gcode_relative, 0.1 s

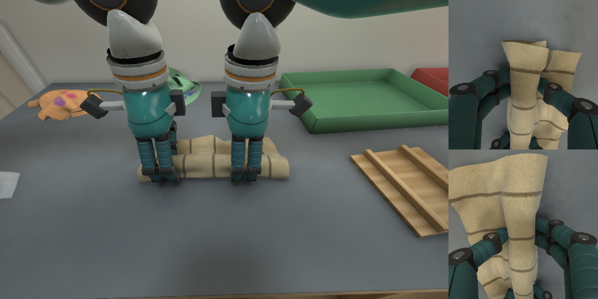R 402 -29 19, -1 1 -100, -100 -5 1, 28, tips 0 -25 146, 12 20 148, -12 19 148. L 400 94 21, -1 0 -100, 100 4 -1, 27, tips 0 24 146, 12 -20 147, -12 -20 148. Base. Head 0 45. Camera 189 0 265, 71 0 -71, 0 -100 0

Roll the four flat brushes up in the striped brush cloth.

T1 G91 G1 X0.0 Y0.0 Z0.0 A0.0 B0.0 C0.0 S12.3
T1 M100 (thumb) 0.0 4.8 -1.1
T1 M100 (index) 0.0 -1.4 -1.5
T1 M100 (middle) 0.0 -2.2 -1.7
T2 G91 G1 X0.0 Y0.0 Z0.0 A0.0 B0.0 C0.0 S11.7
T2 M100 (thumb) 0.0 -4.6 -1.5
T2 M100 (index) 0.0 0.9 -1.4
T2 M100 (middle) 0.0 2.3 -1.6
